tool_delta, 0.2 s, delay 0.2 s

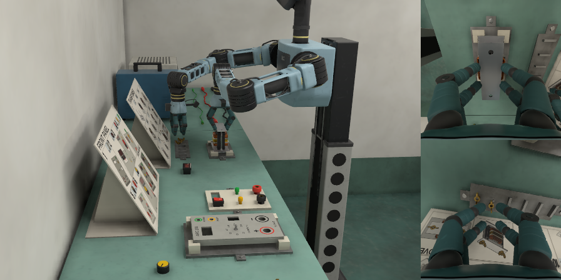R -131 573 1868, 0 100 0, 28 0 -96, 15, tips 19 -16 132, 19 16 131, -19 16 131, -19 -16 131. L 46 524 1785, 0 100 0, -100 0 -9, 32, tips 19 24 130, 19 -25 131, -19 -24 131, -19 24 131. Base. Camera 635, 0 31 95, 100 -1 0

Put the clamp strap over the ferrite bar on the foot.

R500500500t500500500i500500500m500500500r500500500 L499501508500500500485t500493498i500511497m500511497r500489497 B500500500
